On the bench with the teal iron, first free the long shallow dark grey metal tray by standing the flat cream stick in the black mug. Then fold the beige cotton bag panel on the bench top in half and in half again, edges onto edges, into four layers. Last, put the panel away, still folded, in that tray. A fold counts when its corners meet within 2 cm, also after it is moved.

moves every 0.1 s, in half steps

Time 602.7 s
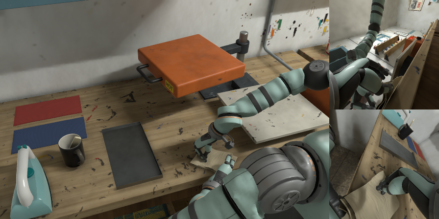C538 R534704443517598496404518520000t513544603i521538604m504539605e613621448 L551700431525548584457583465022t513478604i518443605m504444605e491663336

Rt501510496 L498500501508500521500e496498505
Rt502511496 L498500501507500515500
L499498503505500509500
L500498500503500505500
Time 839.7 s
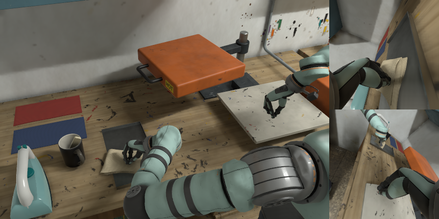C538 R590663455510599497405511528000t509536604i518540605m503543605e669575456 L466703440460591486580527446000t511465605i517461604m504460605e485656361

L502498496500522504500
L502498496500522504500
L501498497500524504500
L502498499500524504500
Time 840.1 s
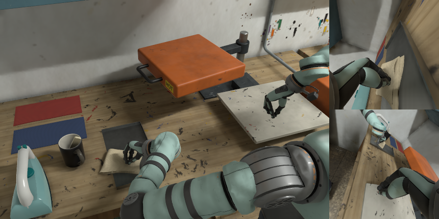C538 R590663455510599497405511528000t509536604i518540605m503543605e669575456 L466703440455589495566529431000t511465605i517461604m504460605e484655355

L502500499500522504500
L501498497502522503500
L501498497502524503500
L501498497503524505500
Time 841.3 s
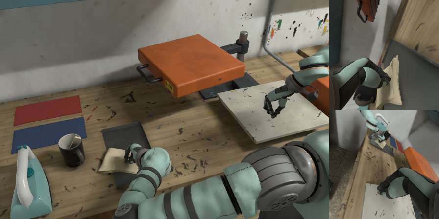C538 R590663455510599497405511528000t509536604i518540605m503543605e669575456 L466703440451585517531535412000t511464604i517461604m504460606e481648343

L509498499500500500500
L516498500
L518498498
L518496498
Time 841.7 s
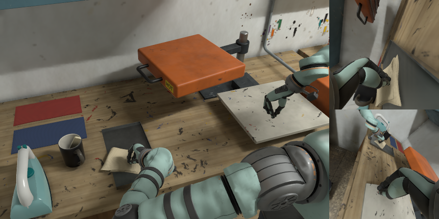C538 R590663455510599497405511528000t509536604i518540605m503543605e669575456 L469703440451585517531535412000t510464604i517461604m504459606e481649343

L518494498
L513490499
L508486498500498500500
L507484496499494498500
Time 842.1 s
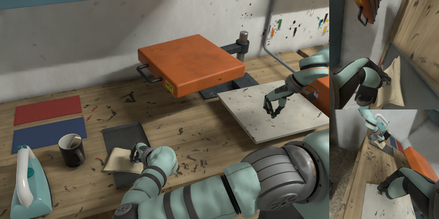C538 R590663455510599497405511528000t509536604i518540605m503543605e669575456 L471702440451585517531535412000t511464605i517461604m504460606e481649343

L503488493496488498500
L502492492496484498500
L503494493496484498500t502497499i500499500m499500499
L503496493495484496500
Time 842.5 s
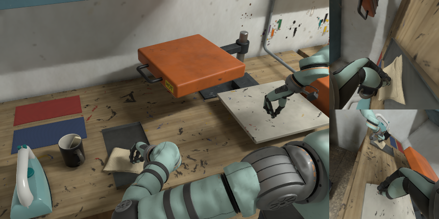C538 R590663455510599497405511528000t509536604i518540605m503543605e669575456 L471700438452587508542531415000t511465605i517460605m504459606e481649345

L502496492495484496500t502496499i500501500
L504496491496484498500
L505496492496484498500t502497499i500499500
L502496492495484496500i500501500
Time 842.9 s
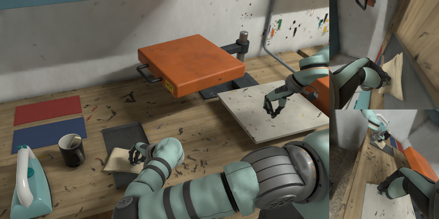C538 R590663455510599497405511528000t509536604i518540605m503543605e669575456 L471700437453588500552528419000t511465605i518459605m503458605e481649348

L502496492495484496500
L502496492494484499500t502496498
L502496492494484499500t502496499
L503494493495482496500
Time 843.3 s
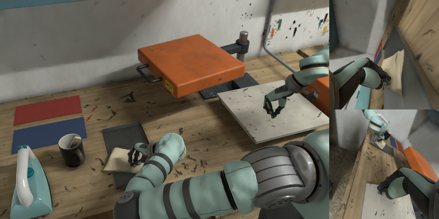C538 R590663455510599497405511528000t509536604i518540605m503543605e669575456 L471700435456589491563524426000t511464604i518458605m503458605e481650352

L502496492495484496500
L502496492495484496500t501497499
L502496492496484498500
L502496492496484498500
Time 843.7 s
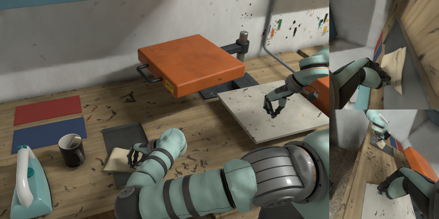C538 R590663455510599497405511528000t509536604i518540605m503543605e669575456 L472700433461590482573519435000t511464604i518458605m503458605e481650355

L502496492495484496500
L502496492495484496500
L503496493496484498500
L503494493496486498500
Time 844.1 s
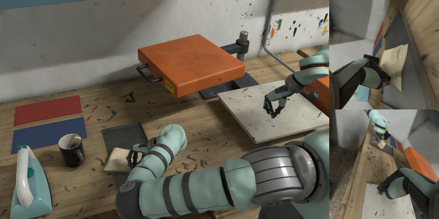C538 R590663455510599497405511528000t509536604i518540605m503543605e669575456 L472700431466591475580515442000t511464604i518458605m503458605e481649359

hold
hold
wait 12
Li500501499
hold
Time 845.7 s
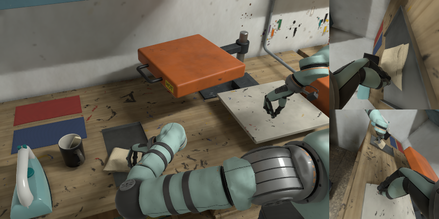C538 R590663455510599497405511528000t509536604i518540605m503543605e669575456 L472700431467591473582514445000t511464604i518458605m503458605e481649360

hold
L500502507
L498506513
L500506512
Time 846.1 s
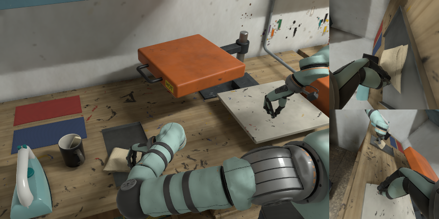C538 R590663455510599497405511528000t509536604i518540605m503543605e669575456 L472701432467591473582514445000t511464604i518458605m503458605e482650361

L499506506
L496504498
L493500493t501496498i500505499m501505499
L489500486t502491496i499508497m501506498
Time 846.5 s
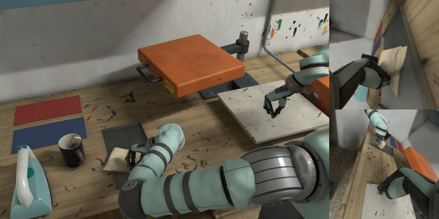C538 R590663455510599497405511528000t509536604i518540605m503543605e669575456 L470702433467591473582514445000t511464604i519458605m503459605e482651361

L485500483t502490496i499508497
L483498484
L481498484t503489497i498506498
L478500488
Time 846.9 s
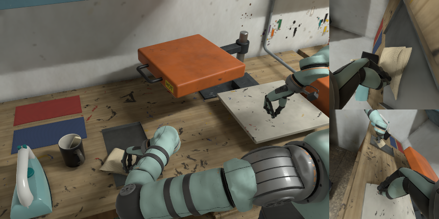C538 R590663455510599497405511528000t509536604i518540605m503543605e669575456 L466703430467591473582514445000t511464604i519461604m504460606e482650357

L478498490
L477498493t503489496i499507497m500505498
L476498496
L478498499
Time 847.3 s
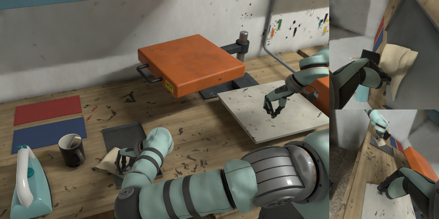C538 R590663455510599497405511528000t509536604i518540605m503543605e669575456 L462703428467591473582514445000t511464604i518462604m503460606e481649355

L478498502t503489496
L478498506t503489496m501505497
L479498508
L480498505
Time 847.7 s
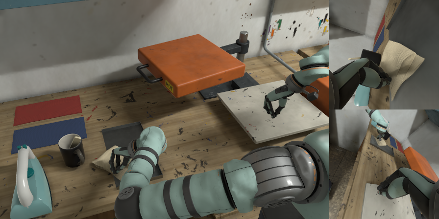C538 R590663455510599497405511528000t509536604i518540605m503543605e669575456 L456703430467591473582514445000t511464604i519463604m503460606e481650355

L480498503i498505498
L488498500
hold
hold
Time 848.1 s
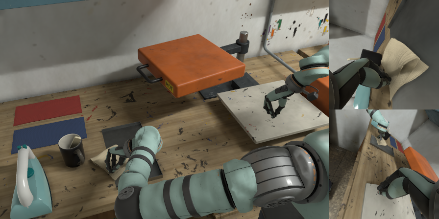C538 R590663455510599497405511528000t509536604i518540605m503543605e669575456 L453703430467591473582514445000t511464604i518462604m504460606e481650355

hold
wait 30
L501498497500504500500
L499498498500510500500
L499498498500512500500
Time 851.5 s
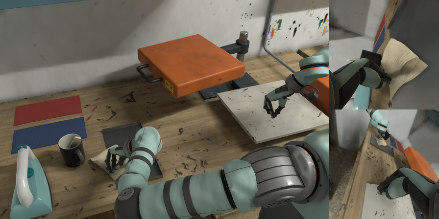C538 R590663455510599497405511528000t509536604i518540605m503543605e669575456 L453703430466591475580514442000t511464604i518462604m504460606e481649354

L500498496500512500500e506514482
L499498494500514500500e509522480
L498498497500514500500e509520480
L498498497501512502500e511520484
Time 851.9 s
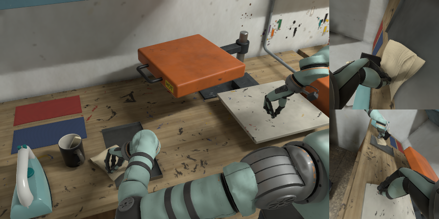C538 R590663455510599497405511528000t509536604i518540605m503543605e669575456 L452703430464591478574513434000t511464604i518462604m504460606e482652350

L500498496501512502500e513522483
L500498496500512500500e512522485
L500500496500510500500e513522487
L500500496500510500500e516524488
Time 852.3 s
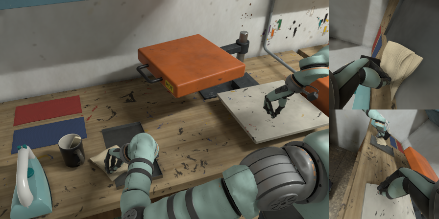C538 R590663455510599497405511528000t509536604i518540605m503543605e669575456 L451703430462591481568514428000t511464604i518462604m504460606e485657346

L500498496500510500500e517526490
L500500496500508500500e516524492
L499500498501506502500e516522495
L500500496501506502500e516522495
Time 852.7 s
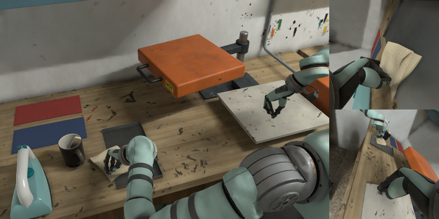C538 R590663455510599497405511528000t509536604i518540605m503543605e669575456 L451703429461591484563514424000t511464604i518462604m504460606e488662344

L500500496500506500500e516522495
L500500496500506500500e515520498
L497500495e515518498
L497500495498504501500e513516499
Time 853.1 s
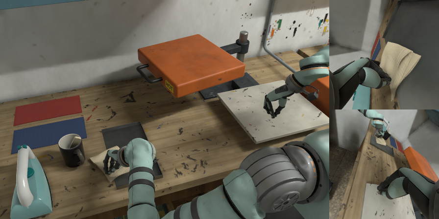C538 R590663455510599497405511528000t509536604i518540605m503543605e669575456 L450703429460591486560514421000t511464604i518462604m504460606e492666342

L500500496e511512498
hold
L501500497
L501500497500500500500
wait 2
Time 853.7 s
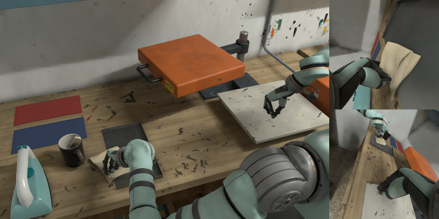C538 R590663455510599497405511528000t509536604i518540605m503543605e669575456 L450703428460590486559514420000t511464604i518462604m504460606e493667342

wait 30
L501500494
L500500493
L500500493
L502500492
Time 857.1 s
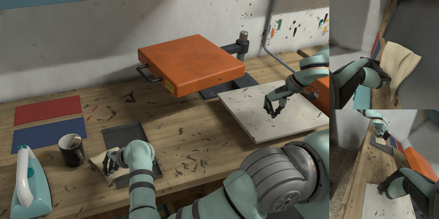C538 R590663455510599497405511528000t509536604i518540605m503543605e669575456 L450703427460590486559514420000t511464604i518462604m504460606e493667341

L502500492
L502500492
L502500492
hold
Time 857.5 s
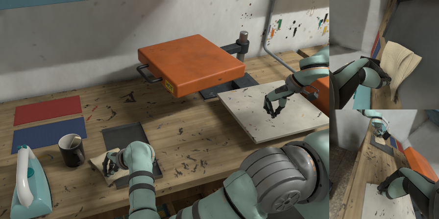C538 R590663455510599497405511528000t509536604i518540605m503543605e669575456 L450703426460590486559514420000t511464604i518462604m504460606e493667340

L502500496
L502500496
hold
hold
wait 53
